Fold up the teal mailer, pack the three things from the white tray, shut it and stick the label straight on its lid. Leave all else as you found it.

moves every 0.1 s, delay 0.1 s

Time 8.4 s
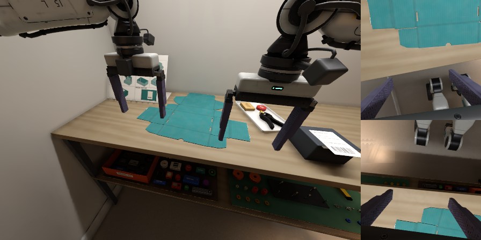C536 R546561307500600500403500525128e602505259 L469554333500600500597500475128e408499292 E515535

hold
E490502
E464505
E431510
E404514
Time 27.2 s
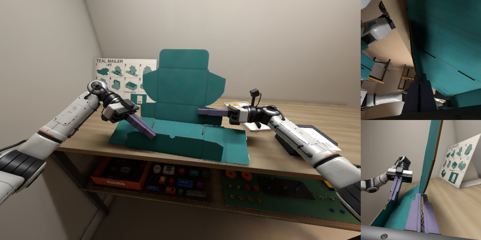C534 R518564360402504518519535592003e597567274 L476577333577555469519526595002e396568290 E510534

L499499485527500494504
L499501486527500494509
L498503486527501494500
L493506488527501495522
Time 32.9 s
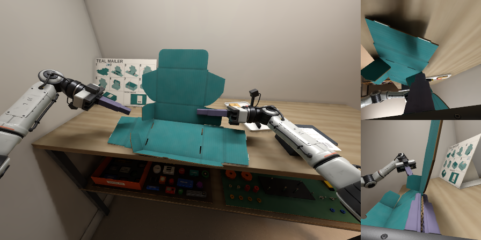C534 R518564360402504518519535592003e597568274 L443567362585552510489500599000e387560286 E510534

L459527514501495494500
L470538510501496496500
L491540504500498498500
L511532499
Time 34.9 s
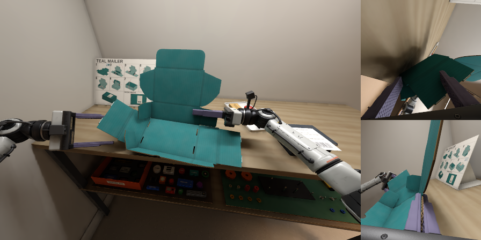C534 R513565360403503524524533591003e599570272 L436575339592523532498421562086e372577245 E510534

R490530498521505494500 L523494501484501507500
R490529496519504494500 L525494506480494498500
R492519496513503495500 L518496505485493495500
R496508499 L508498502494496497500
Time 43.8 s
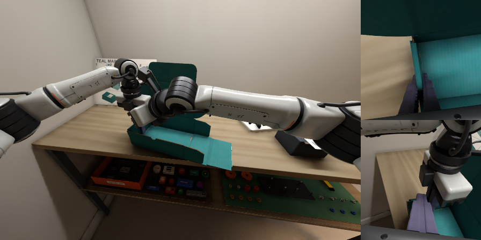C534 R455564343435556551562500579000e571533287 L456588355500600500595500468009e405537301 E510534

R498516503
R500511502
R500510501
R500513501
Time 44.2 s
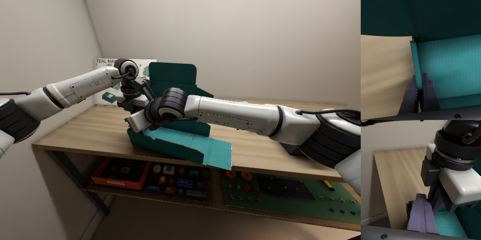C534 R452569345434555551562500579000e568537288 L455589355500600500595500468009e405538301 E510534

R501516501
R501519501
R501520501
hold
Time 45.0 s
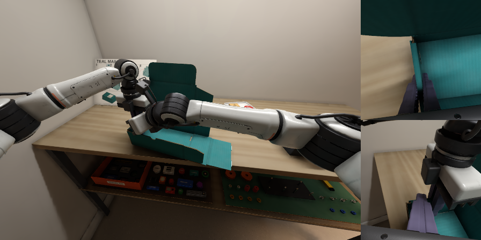C534 R452570345433553552561500579000e569539288 L455589355500600500595500468009e405538301 E510534

hold
hold
hold
R500521501
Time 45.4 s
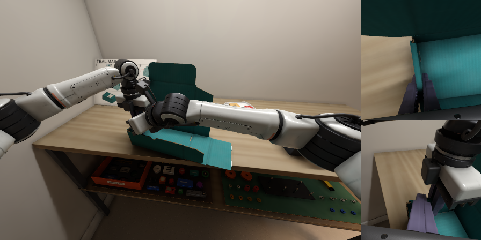C534 R452570345433553552561500579000e569539288 L455589355500600500595500468009e405538301 E510534

R500523501
R500524501
hold
hold
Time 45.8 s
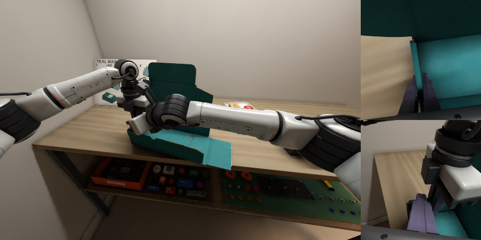C534 R452570346433552553561500579000e569539288 L455589355500600500595500468009e405538301 E510534

hold
hold
hold
hold
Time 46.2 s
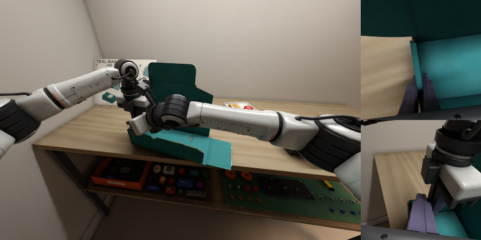C534 R452570346432552553561500579000e569539288 L455589355500600500595500468009e405538301 E510534

hold
hold
hold
hold
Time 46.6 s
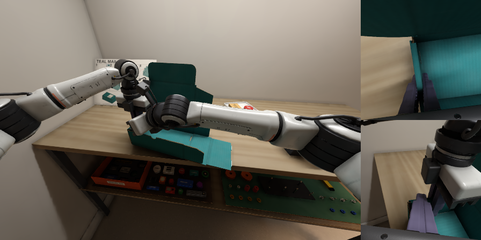C534 R452570345432552553561500579000e569539288 L455589355500600500595500468009e405538301 E510534

hold
hold
hold
hold
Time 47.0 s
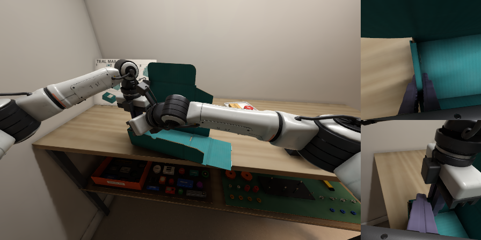C534 R452570345433552553561500579000e569539288 L455589355500600500595500468009e405538301 E510534

R507500500496502496500e501487499 L500503500500499500490
R517481498498502495500
R533477495507495492500
R547487491516486489500
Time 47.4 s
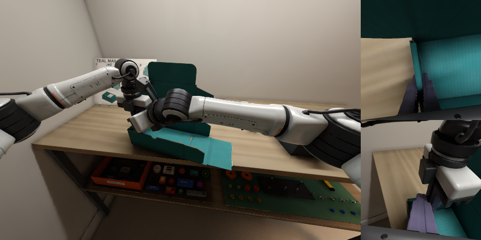C534 R456567345435555553563499578000e571535287 L456589354500600500595500468009e406537301 E510534

R554499491521482487500
R555502491523481487500e557494475
R555502492523480486500 L499503500
R554502492522481486500
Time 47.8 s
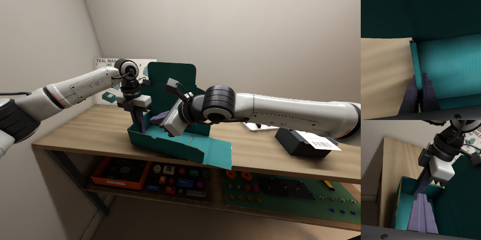C534 R478564341432551553540465585000e594531279 L455589354500600500595500468009e405538301 E510534

R550503494521482487500e542494467
R546502495519483488500e536497468 L499503500500500500500
R544502497518484489500e532507470
R543503499518485490500e527524474
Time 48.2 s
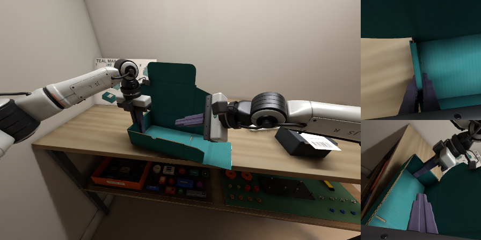C534 R500564338428548550508434575000e613529265 L455589355500600500595500468009e405538301 E510534

R542504500518485489500e523534476 L499503499
R543514503518485489500e518536478 Le498504499
R544524507518485489500 L499503500
R541532511518485489500
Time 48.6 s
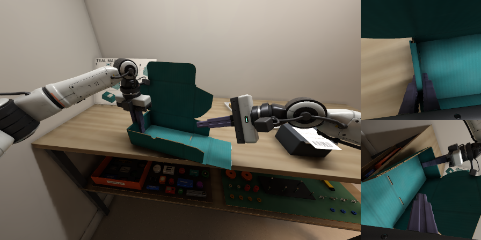C534 R522569338424546545479416550000e625545252 L455589354500600500595500468009e405538301 E510534

R536536516517486490500 L499503500
R525528528513489492500
R512516538509493494500
R490507531505497497500
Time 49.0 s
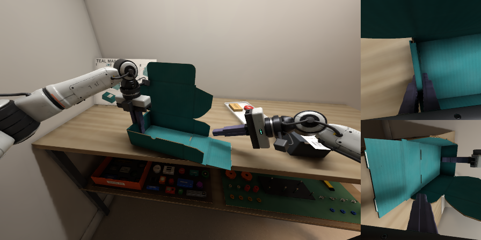C534 R535581346422547541462412527000e623554252 L455589354500600500595500468009e405538301 E510534

R472502515
R469499495501502499500
R469497478500503500500e506487496
R471499476500504500500
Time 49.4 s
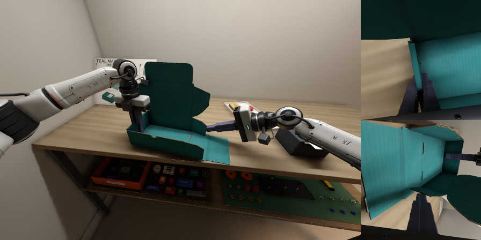C534 R526582351422547542459412523000e619554259 L454589355500600500595500469009e405538301 E510534

R469499483500504500500
R465499495500504500500
R465499506500504500500
R471500518500505500500
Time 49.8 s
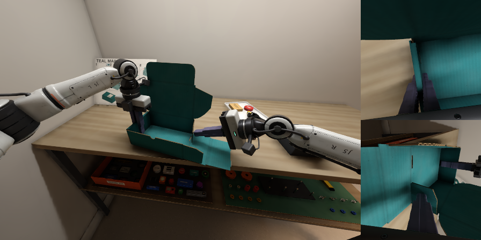C534 R512582346425547547460412525000e615547264 L455589355500600500594500467009e405538301 E510534

R479501526500505500500
R488501519500503500500
R496501508
hold
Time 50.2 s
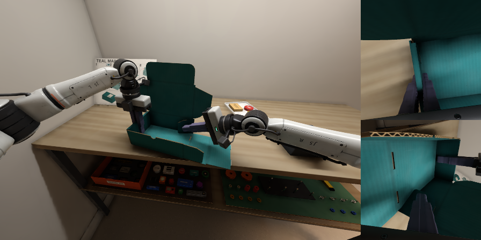C534 R504582353428547551462412527000e609546270 L455589355500600500595500468009e405538301 E510534

hold
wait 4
R501501501
hold
hold
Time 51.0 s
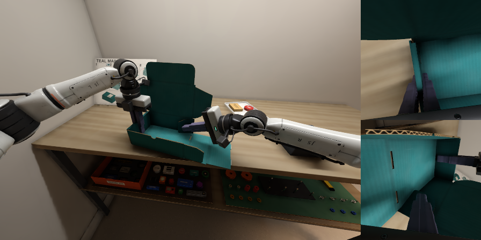C534 R504582354428547551462412527000e609546270 L455589355500600500595500468009e405538301 E510534

hold
R513500483498498498500
R528499467497495495500
R539499466496493494500
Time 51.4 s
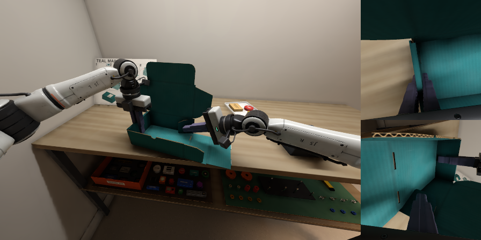C534 R508582349428549549459413528000e615545265 L455589355500600500595500468009e405538301 E510534

R542500469496492494500
R534501463497493495500
R522501454497494496500e522492468
R510501448497495496500e518490469
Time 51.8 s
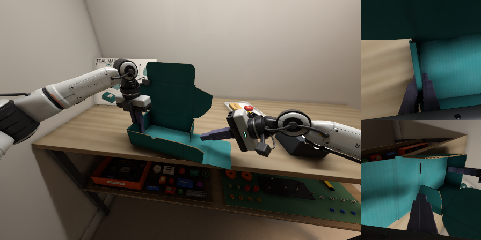C534 R523582336428557541451418528000e623545254 L455589355500600500595500468009e405538301 E510534

R501501447498496496500
R488502453499497497500
R476502464499498499500
R471501488498498499500
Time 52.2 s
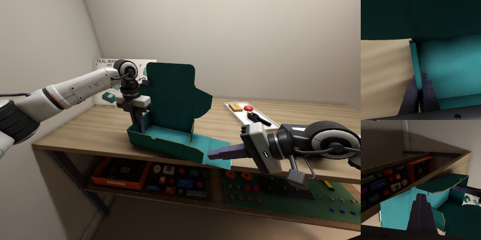C534 R522582313429561536445421527000e629542244 L455589355500600500595500468009e405538301 E510534

R472501511
R484500526498498497500
R496499533498497495500
R494498535498497495500e479493528
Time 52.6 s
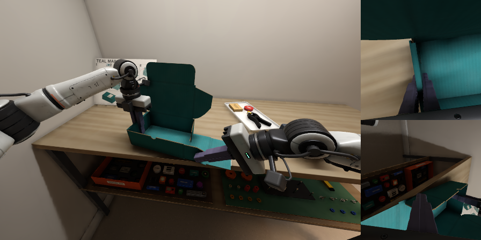C534 R513583318431565532441424527000e622541257 L455589355500600500595500468009e405538301 E510534

R485499532498497495500e474491531
R476499525498497494500
R470500516498497494500
R467500504498498494500
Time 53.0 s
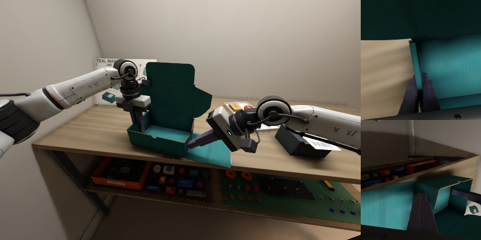C534 R507582329434571526434429527000e612538267 L455589355500600500595500469009e405538301 E510534

R469501494498498494500
R480501493500498496500
hold
hold
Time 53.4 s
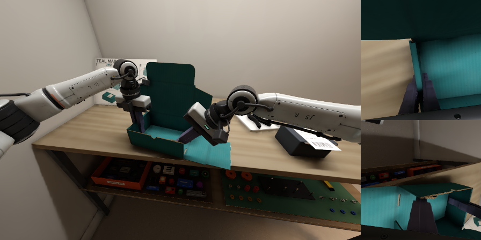C534 R495582329440577522428436526000e601534276 L455589355500600500595500468009e405538301 E510534

hold
R521498505501502505500 L500502499499499499500
R543495508503505509500 L500502500499499497500
R553492499504505511500 L500502500498499497500
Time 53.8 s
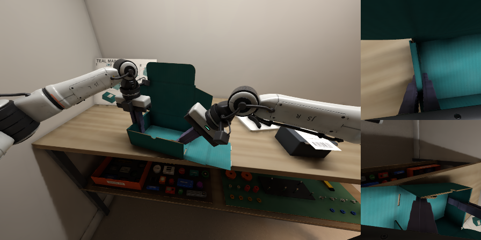C534 R501582330437573524431432526000e609537270 L455589354501600500595499468009e405538300 E510534

R550489488504503510500e545511453 L500502500498500496500
R550485491502502506500 L500502499498500495500
R551482497501501502500 L500502499498499496500
R551486496502501504500 L500502500498500496500
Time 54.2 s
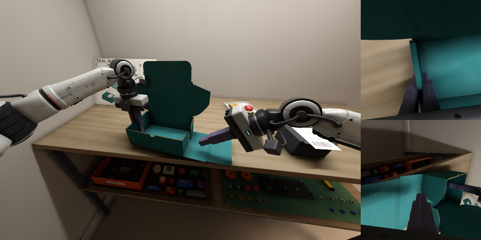C534 R521577327430564531441423526000e623540255 L454589355506600498594494468009e403539300 E510534

R551493492504502509500 L500502500498500497500
R548505488506504515500 L500502500498499498500
R542516487508505517500 L500502500499499498500
R526532492506504511500
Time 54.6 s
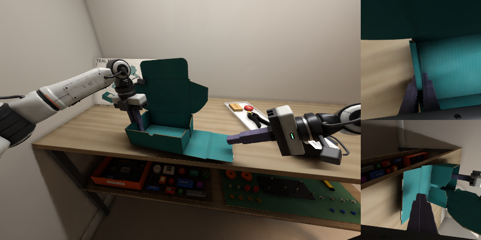C534 R546575323422549539457413522000e634548228 L454589355510599497594489468009e402540299 E510534

R506541499e501510490
R486530506
R475509510
R476489508 L500502499499500500500
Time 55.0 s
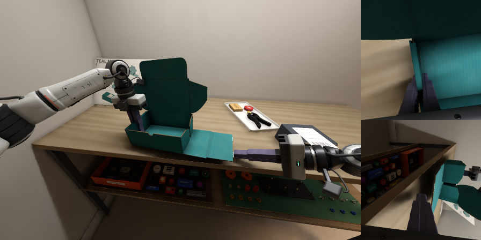C534 R548587323420542543463409519000e634552227 L454589355511599497594489468009e402540299 E510534

R482475506499499500520 L500502499500500501500
R485469506499498499500 L501502499500500503500
R482470506499497498538 L501502500501500505500
R475476509498496495500 L501502500502500506500
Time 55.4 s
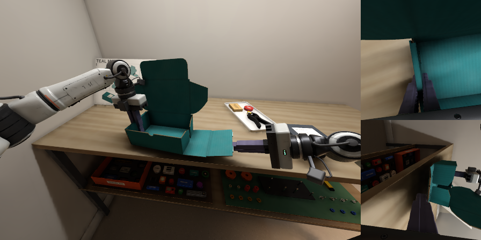C534 R538577326420543541461410520000e632549237 L454589355508600498594492468009e403539300 E510534

R469484511497495493540e485484538 L501502499502500506500
R466489512496495491531e480479543 L501502499501500504500
R466492513496495490500e474478544 L501502499500500502500
R465496513496495489500
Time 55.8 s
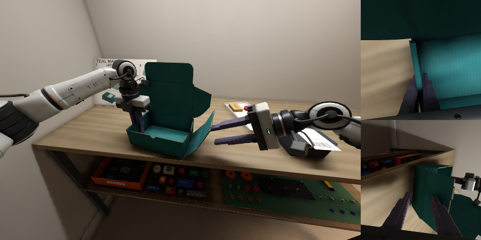C534 R524570331422554532450416521048e623541255 L454589355500600500595500468009e405538301 E510534

R467500512496496488500
R480501508497498492500
hold
hold
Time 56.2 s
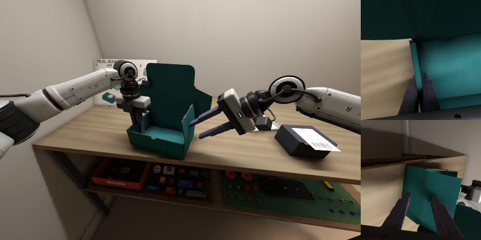C534 R513570335429566525438425522048e614536265 L455590354500600500595500468009e405539301 E510534

hold
hold
R494501502498501493500
R490501504495500485503
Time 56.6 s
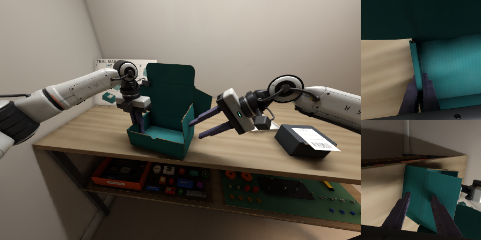C534 R513570335430567525437426523048e612534267 L454590355500600500595500468009e404539301 E510534

R487502504493500482500
R488505504494500483500
R489509504495500485500
R489512504496500488500
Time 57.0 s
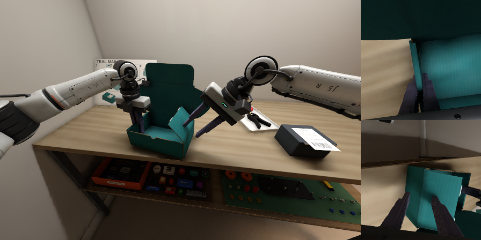C534 R509572337449584518421446528050e597524276 L454590355500600500595500468009e404539301 E510534

R490514504496500490500
R492516503496500490500
R493514502496500487500
R494511502495500484496
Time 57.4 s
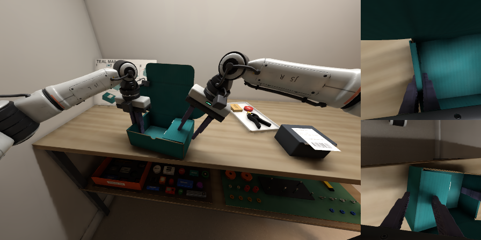C534 R506576338461591513414459531051e588522280 L454590355500600500595500468009e405539301 E510534

R496510501494500483500
R499512500494500483500
R501513500494500484500
R502514499495500486500
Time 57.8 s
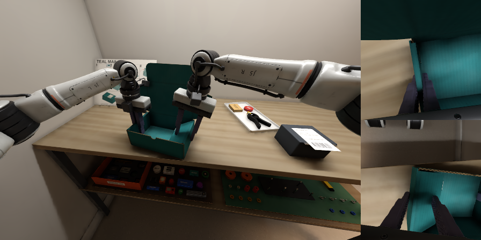C534 R504581338487599505407486533048e565519285 L455590355500600500595500468009e405539301 E510534

R504516499496500490494
R504516499498500494489
R504517499
R502517499500500500496e503502500
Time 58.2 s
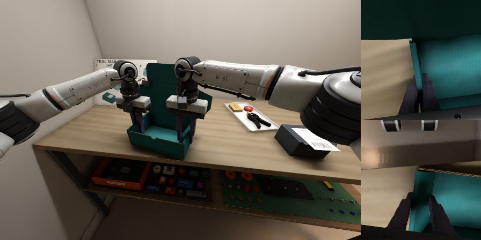C534 R505587338500600500406500534036e559521286 L455590354500600500595500468009e405539301 E510534

R504511499e504500500
R505504498500500500468e506500500
R507502498
R507502498
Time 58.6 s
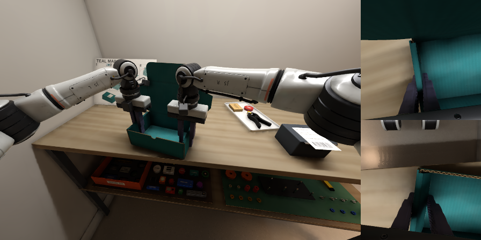C534 R507589337499600501406499533020e563520285 L455589355500600500595500468009e405538301 E510534

hold
hold
hold
L500500500500500500500
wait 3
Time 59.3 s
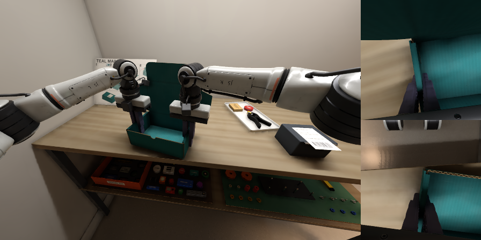C534 R508589337500600501406500533009e563520285 L454589354500600500595500468009e405538301 E510534

R500503500499501500508 L500500500500500500510
L500500500500500500509
hold
hold
L501492502
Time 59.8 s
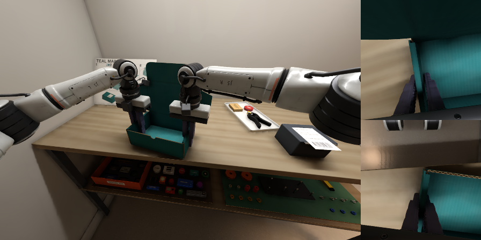C534 R508589337500600500406500533009e563520285 L454589354500600500595500468018e405538301 E510534

L502471504
L504455503498497499497e512468502
L505453499494490496500e514462501
L508459495489481492497e515470500
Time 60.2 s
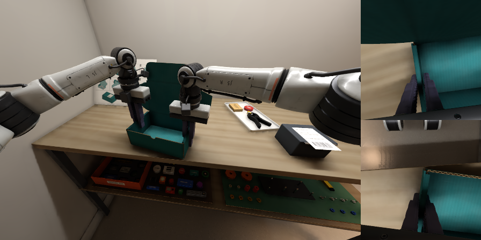C534 R508589337500600500406500533009e563520285 L455576355501600498596498472015e409527301 E510534

L516471489485474489500e512481500
R500502500499501498508 L524480483484470487500e504491500
R498502500499502496508 L529487479483469486500e495502499
R493502499498502494508 L534491478482468485497e488509497
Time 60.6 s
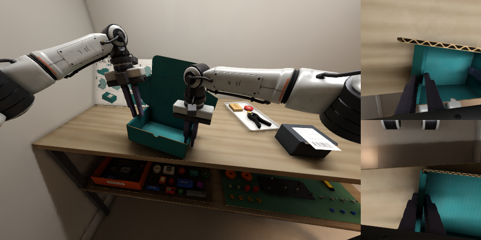C534 R510589337495600501405495532016e568520285 L458565352516597484599485507018e411522301 E510534

R489502499499502493508 L540494477482467484500
R483501498500501495508 L544498478482466483497
R478501498500502496508 L549500479482464481497
R500501501500500500508 L500501502501501500497
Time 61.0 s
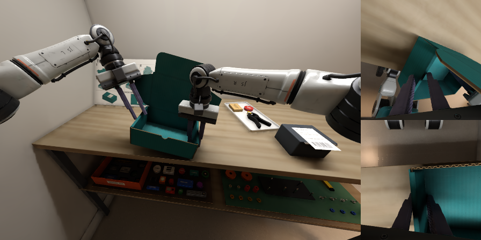C534 R515590338498600500406498533032e570521285 L464560342543587474578479559031e400527297 E510534

R495501499500499501508 L494505511507515505497
R502501501499501496497 L502506505502502501497
R497498499500501497497
R500499500
